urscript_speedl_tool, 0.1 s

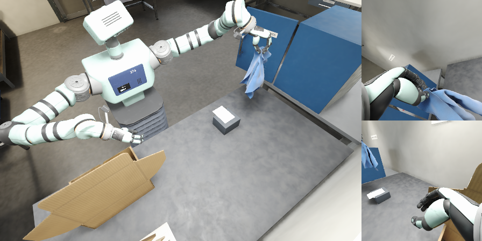R -226 622 414, 37 75 55, 79 5 -61, 22, tips 13 23 104, 18 56 105, 3 59 105. L 311 457 704, 20 98 -2, -97 20 11, 1, tips 13 -34 103, 18 -48 104, 3 -48 104. Base. Camera 925, -6 79 61, 100 7 0

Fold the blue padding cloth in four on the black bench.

speedl(in_tool([0.064, 0.039, 0.059, -0.07, 0.37, -0.01]), a=5) # right
rq_move(176) # right
set_thumb([0.000, 0.000, 0.000]) # right
set_index([0.000, 0.000, 0.000]) # right
set_middle([0.000, 0.000, 0.000]) # right
speedl(in_tool([0.140, 0.100, -0.063, 0.10, 0.05, 0.22]), a=5) # left
rq_move(255) # left
set_thumb([0.000, 0.000, 0.000]) # left
set_index([0.000, 0.000, 0.000]) # left
set_middle([0.000, 0.000, 0.000]) # left
set_base([0.000, 0.000, 0.00])
